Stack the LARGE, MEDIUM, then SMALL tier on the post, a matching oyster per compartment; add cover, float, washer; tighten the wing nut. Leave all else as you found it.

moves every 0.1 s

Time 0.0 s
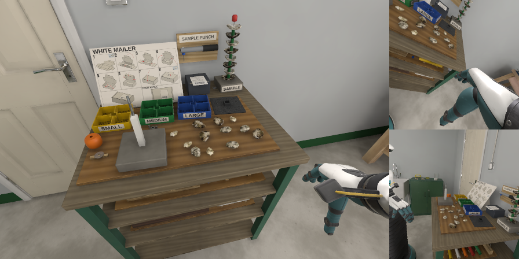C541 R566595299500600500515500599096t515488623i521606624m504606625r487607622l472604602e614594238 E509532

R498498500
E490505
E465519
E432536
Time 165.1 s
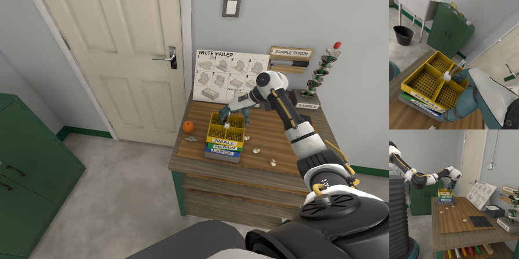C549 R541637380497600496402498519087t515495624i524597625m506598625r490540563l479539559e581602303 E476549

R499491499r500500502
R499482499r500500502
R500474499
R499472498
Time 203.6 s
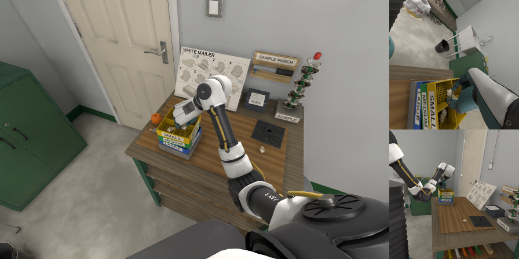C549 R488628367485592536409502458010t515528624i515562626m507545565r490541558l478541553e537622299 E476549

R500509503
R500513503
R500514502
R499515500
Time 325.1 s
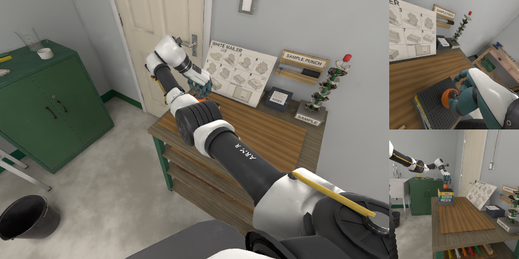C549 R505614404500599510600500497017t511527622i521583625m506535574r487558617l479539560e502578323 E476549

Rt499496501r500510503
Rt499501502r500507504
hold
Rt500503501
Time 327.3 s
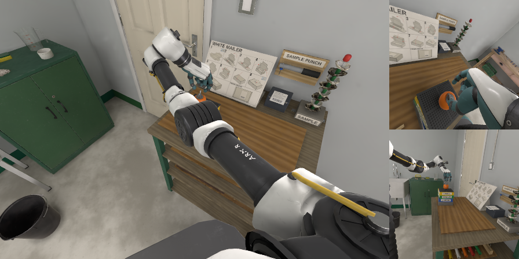C549 R504607404502599511600497507018t511526624i521583625m506535574r488568621l479539560e501580322 E476549

R497498498499466502500
R497498497499461503500
R497498497500459502500
R497498496500459501500
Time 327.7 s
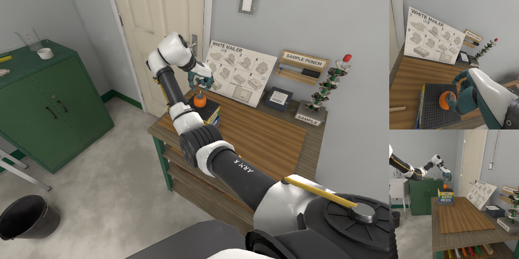C549 R503607403495599509585500553018t511526624i521583625m506535574r488568621l479539560e504594316 E476549

R497498496500459500500
R496498495500459500500
R497498495501459500500
R498498495501459500500
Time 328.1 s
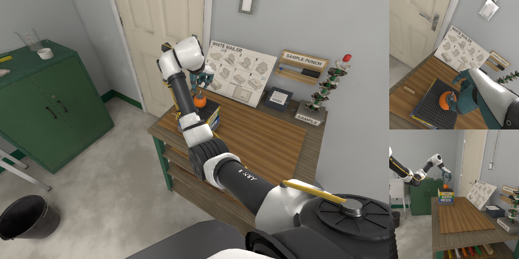C549 R502607402491599505552500585018t511526624i521583625m506535574r488568621l479539560e510603312 E476549

R499498495500459500500
R499498495500459500500
R500498494500459500500
R500498494500459500500
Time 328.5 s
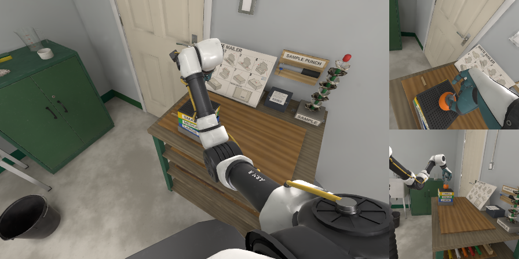C549 R502607401490599500501500600018t511526624i521583625m506535574r488568621l479539560e521606314 E476549

R500497494500459500500
R501498495500459500500
R502498495500459500500
R503498495500459500500
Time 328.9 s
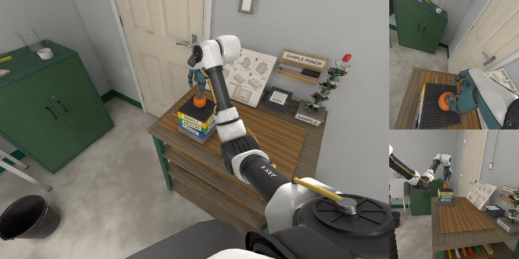C549 R502607399492600495443500582018t511526624i521583625m506535574r488568621l479539560e533604318 E476549

R503497496500459501500
R503498496499459501500
R503498497500459501500
R503498497501465503500
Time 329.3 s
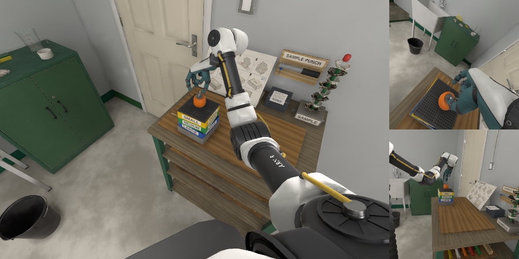C549 R503607398496599491409500541018t511526624i521583625m506535574r488568621l479539560e537595324 E476549

R503498497502473506500
R502502497501484505500
R502506498501493503500
R500510498
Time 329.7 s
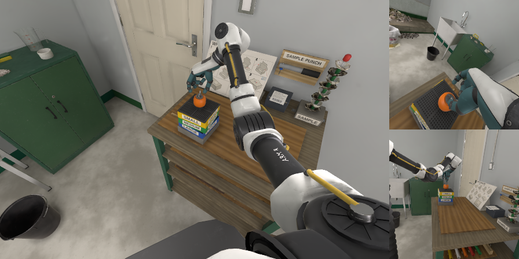C549 R504608397493599491402494516018t511526624i521583625m506535574r488568621l479539560e539590327 E476549

R499512498500500500500
R499511498
R499508499
hold
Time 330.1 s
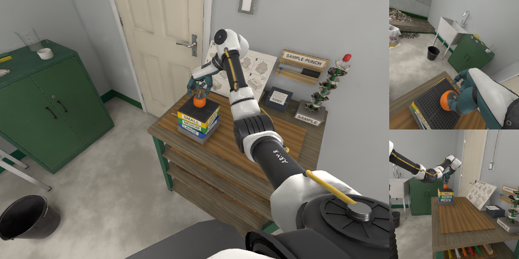C549 R504613397492599491401494516018t511526624i521583625m506535574r488568621l479539560e539592326 E476549

R499500498
hold
hold
hold
Rt501512500r499491501
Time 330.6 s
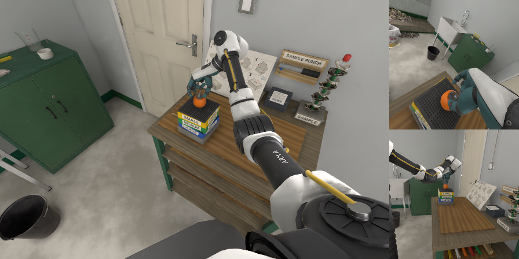C549 R504614397492599491402494516018t511526624i521583625m506535574r488568621l479539560e539592326 E476549

Rt502520498r500487497
Rr500486496
Rt502511498r501487495
Rt503512497
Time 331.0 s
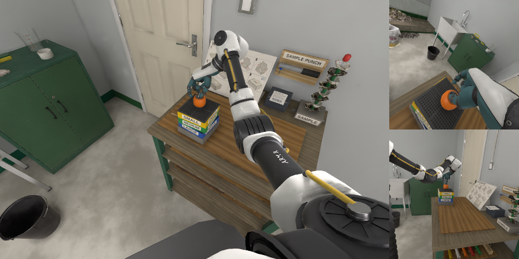C549 R504614397493599491402494516003t512541623i521583625m506535574r487555619l479539560e539592326 E476549

Rt504517494r502488496
Rt505522491r502487494
Rt505524489r502486493
Rt505524489r502485491
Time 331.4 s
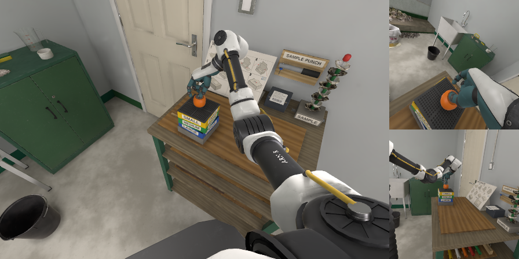C549 R504614397493599491401494516001t514543623i521583625m506536574r487553619l479539560e539592326 E476549

Rt506525488
hold
hold
hold
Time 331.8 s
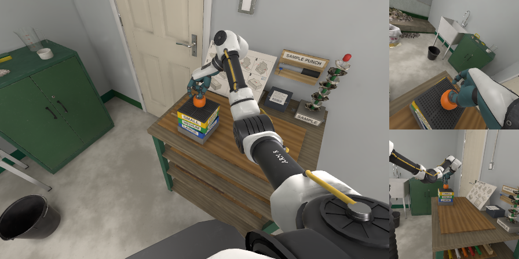C549 R504614397493599491401494515000t515545623i521583625m506536574r487552618l479539560e539592326 E476549

R497500498500507498500
R496502499499513495500
R495503499499521495500
R495503499499526497500
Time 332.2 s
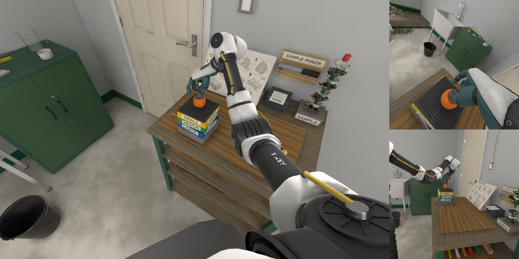C549 R504614398496599491403498525000t516546622i521583625m506536574r488550618l479539560e538595324 E476549

R495503499499530499500
R495503500499531500500
R495504501500531500500
R496505501500530500500t499500500r501495498
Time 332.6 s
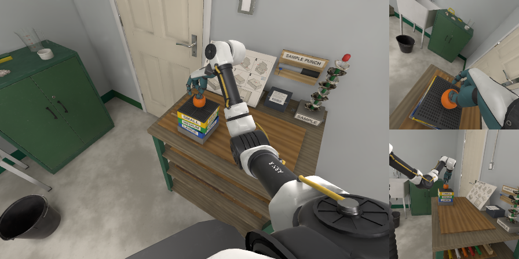C549 R503614398494600492419499558000t516545623i521583625m506536574r487552618l479539560e537603320 E476549

R496506501499526500500t499502499r502490496
R497506501499520500500t500506497r503487494
R499506500499512500500t502513495
R500507499499506500500t504520492r501486493
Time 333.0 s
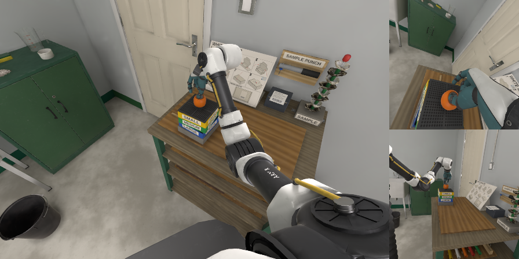C549 R502614400492600495440499580007t514537624i521583625m506535574r490554619l479539560e535606317 E476549

Rt505526490r500485492
hold
hold
R498508499499507500500
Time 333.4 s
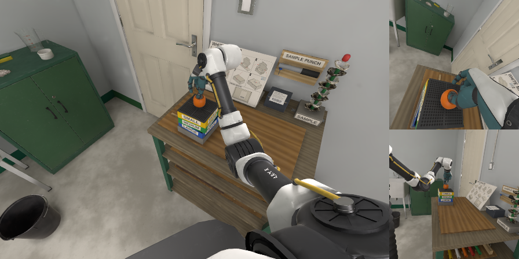C549 R502614400492600495441499580005t515539624i521583625m506535574r492555619l479539560e534606317 E476549

R497509499499514500500
R496511500499523500500r497490496
R496512501499527500500r497486494
R497512502499526500500
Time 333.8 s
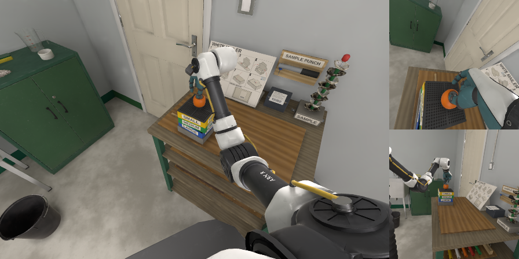C549 R502614400490600498460498592006t512538624i521583625m506535574r490560620l479539560e530609315 E476549

R498513503498521500500r499484492
R499513503498514500500r499484492
hold
R501513501
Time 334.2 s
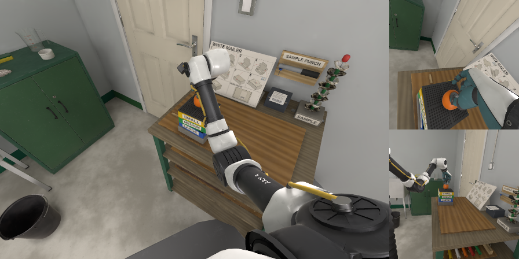C549 R501614401490599500477498597009t507535624i521583625m506535574r487562620l479539560e526610313 E476549

hold
hold
R503513501498496500500
R503512500498487500500
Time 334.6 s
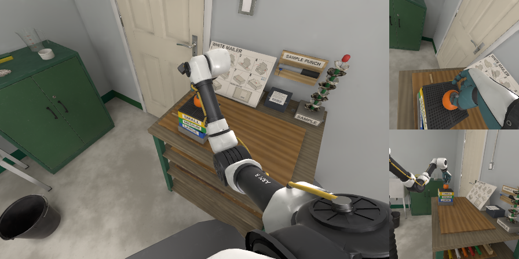C549 R502614401490600499472498596008t507536624i521583625m506535574r486561620l479539560e527610314 E476549

R503508499498478500500
R504503499498472500500
R503500499499473500500
R502497499499479500500
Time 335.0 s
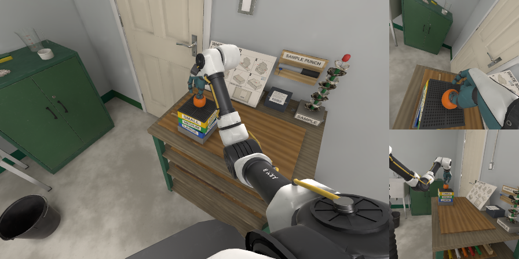C549 R502614399492600494441500580004t513540624i521583625m506535574r486557619l479539560e533607316 E476549

R500496499500488500500
hold
Rr502487493
hold
Rr503486492
Rt499485501r501509499
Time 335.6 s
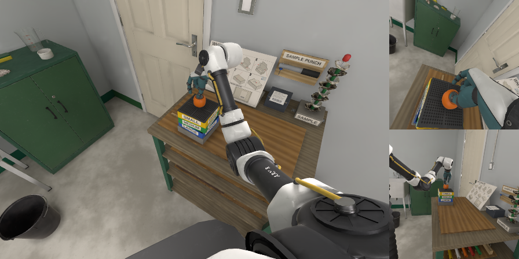C549 R502614398493600493434500575003t513541624i521583625m506535574r484556618l479539560e535605317 E476549

Rt500481499
Rt501481499r502509498
R500498499t499482499r502511501
Rt499496500r501506503
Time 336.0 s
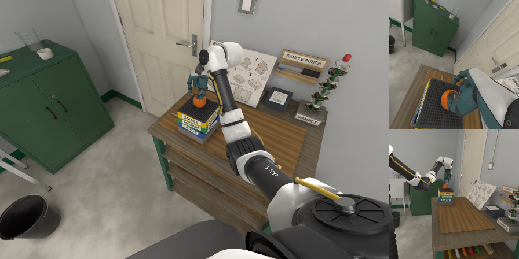C549 R502613399493600494435500576023t513521623i521583625m506535574r486566617l479539560e535605317 E476549

Rt499503501r501501503
Rr501498503
Rt500505501
hold
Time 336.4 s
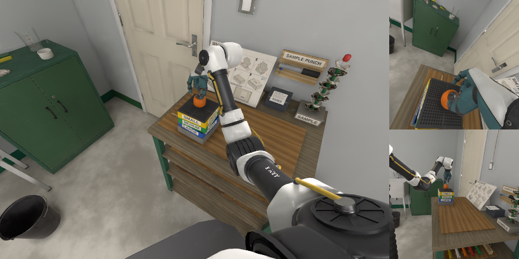C549 R502613399493600494435500576020t512523624i521583625m506535574r487568621l479539560e535605317 E476549

hold
hold
hold
R499492498
R499487498
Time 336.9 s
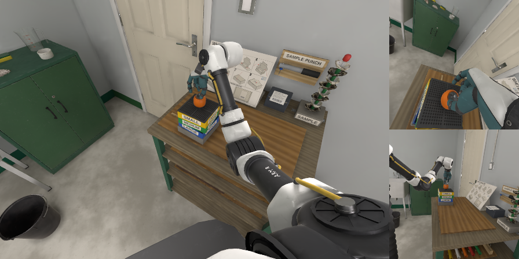C549 R502613399493600494435500576019t512525624i521583625m506535574r488568621l479539560e535605317 E476549

R499481498
R500482498
R500486499
R499493499
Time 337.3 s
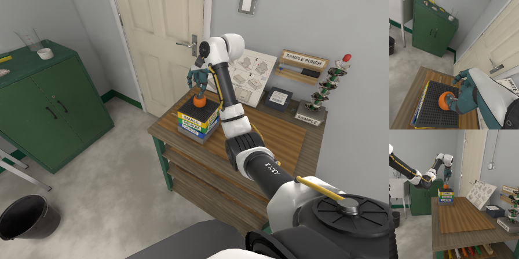C549 R502607399493600494435500576019t512525624i521583625m506535574r488568621l479539560e535603319 E476549

hold
R499499498
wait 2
R502497498t503481500i495505500m500505501r502473474
R505496497t503469500i494517500r502473448
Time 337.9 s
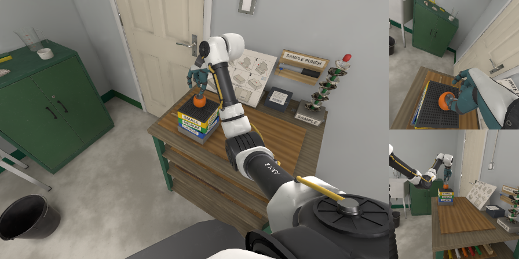C549 R502607399493600494435500576023t512522625i520584625m506536574r488560617l479539560e535603319 E476549

R508495496501500499500t503466498i496521499m500505501r502480454
R510494495i498516498m500505500r501499474
R512493495502500498500r501499493
R514492494502500498500m500502499r500499496
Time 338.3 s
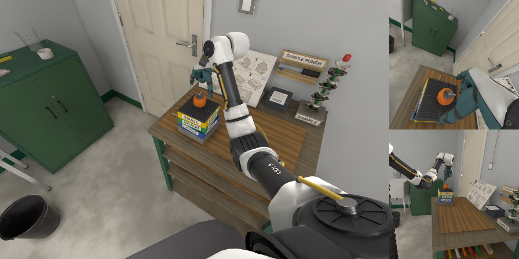C549 R506606397494600495435500576070t515489623i515605624m506543575r490541570l479539560e538603319 E476549

R515492493503500497500i500501500r500499497
R517492491503500497500t500499500
R518492491503500497500
R518491491502500497500r500501499
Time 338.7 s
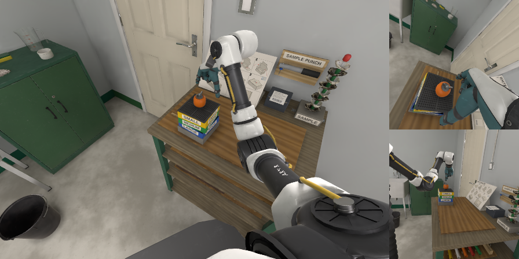C549 R513603395498600499435499576072t515488623i515606624m506543574r490540567l479539560e544604318 E476549

R517491491
R514492491
R513493492500500499500
R510494493
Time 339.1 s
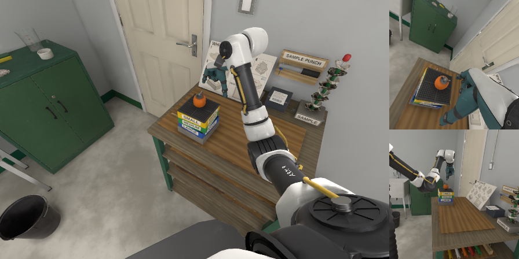C549 R519601393499600500435500576072t515488623i515606624m506543574r490540566l479539560e551604317 E476549

R508495494
R506495495
hold
R501497498
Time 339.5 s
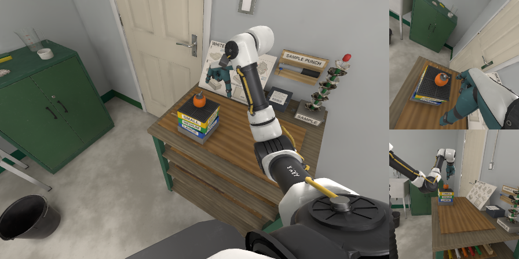C549 R522600391500600500435500576072t515488623i515606624m506543574r490540566l479539560e555603317 E476549

hold
hold
hold
hold
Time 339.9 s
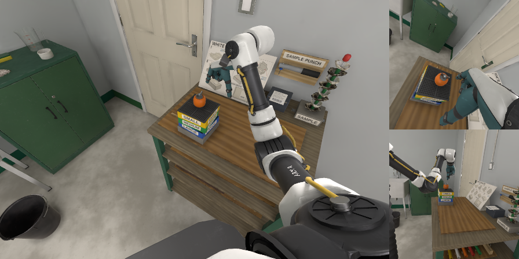C549 R522600391500600500435500576072t515488623i515606624m506543574r490540566l479539560e555603317 E476549

hold
hold
hold
hold
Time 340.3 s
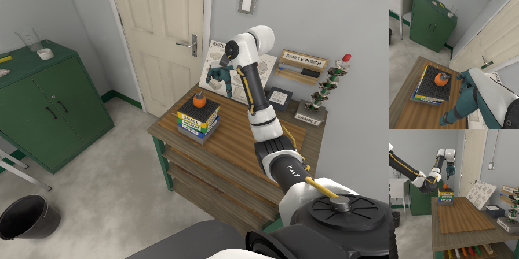C549 R522600391500600500435500576072t515488623i515606624m506543574r490540566l479539560e555603317 E476549

done
